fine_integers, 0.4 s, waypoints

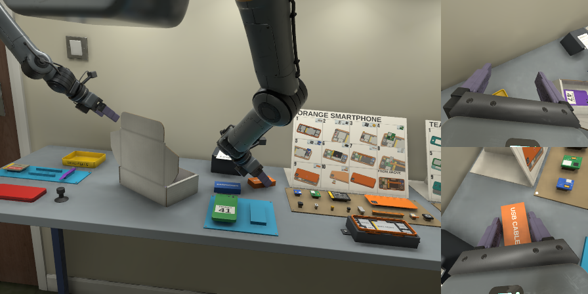R 563 -173 21, 55 -44 -71, -62 -78 0, 58. L 403 416 190, 74 -20 -64, -26 -97 0, 94. Base. Camera -421 -462 458, 86 41 -31, 45 -89 7
56287,-17299,2113,25393,-8875,10502,5803,40310,41632,18992,27256,-3582,12696,9400,0,0,0

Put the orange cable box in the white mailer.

56301,-17315,2139,25387,-8875,10500,5353,40376,41642,19012,27285,-3649,12651,9400,-17,-55,2
